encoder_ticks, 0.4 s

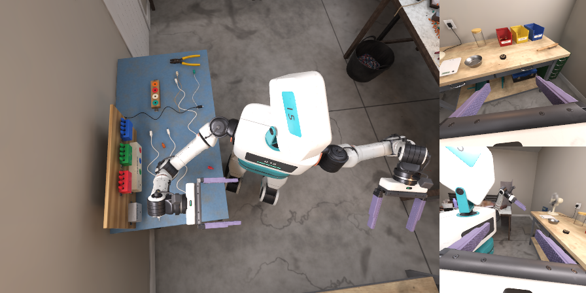R joints 63 36 -18 100 -41 89 -28, 348 -92 1171, -36 92 -15, 93 35 -10, 128. L joints 110 123 -38 138 110 -94 -146, 258 446 1117, 81 17 -57, 24 -97 6, 128. Torso joints 242. Base. Camera 448 -104 1949, -33 -12 -94, -30 95 -2
2767,2463,1848,3181,1585,3056,1731,128,3298,3450,1621,3620,3294,980,391,128,242,0,0,2048

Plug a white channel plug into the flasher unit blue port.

2766,2464,1849,3183,1585,3055,1732,128,3299,3450,1622,3620,3296,980,390,128,242,1,0,2029
